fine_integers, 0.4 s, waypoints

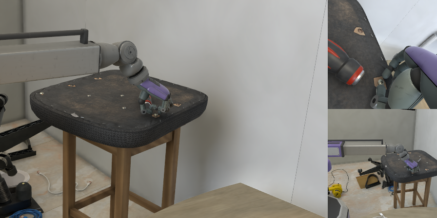R 553 726 202, -3 6 -100, 90 44 0, 2, tips 18 33 104, 18 63 105, 6 36 86, -8 31 78, -18 32 70. Camera 964 -712 783, -24 90 -35, 96 28 7
55251,72627,20177,-16303,-26187,-514,198,1758,3262,10395,1814,6299,10481,644,3621,8648,-835,3091,7823,-1821,3206,7020

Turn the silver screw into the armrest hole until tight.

55662,72780,20075,-2369,-32521,93,193,1752,3257,10399,1821,6220,10482,637,3664,8625,-832,3108,7710,-1798,3250,7071
